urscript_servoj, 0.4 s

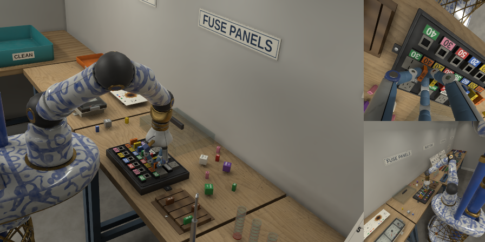R joints -106 -51 -113 127 -63 51 -56, 396 -111 62, -2 4 -100, -1 100 4, 3, tips 0 -14 144, 5 5 145, -6 5 145. Torso joints 541. Base. Camera -242 -1103 874, 52 71 -48, 82 -56 7
servoj([-1.8503, -0.8972, -1.9641, 2.2121, -1.0959, 0.8979, -0.9763])
rq_move(249)
set_thumb([0.000, -0.014, 0.144])
set_index([0.005, 0.005, 0.145])
set_middle([-0.006, 0.005, 0.145])
set_torso([0.541])
set_base([0.000, 0.000, 0.0000])

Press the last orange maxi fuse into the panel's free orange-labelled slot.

servoj([-1.8453, -0.8935, -1.9562, 2.2107, -1.0876, 0.9032, -0.9817])
rq_move(239)
set_thumb([0.000, -0.018, 0.144])
set_index([0.007, 0.006, 0.145])
set_middle([-0.008, 0.007, 0.144])
set_base([0.000, 0.000, -0.0001])
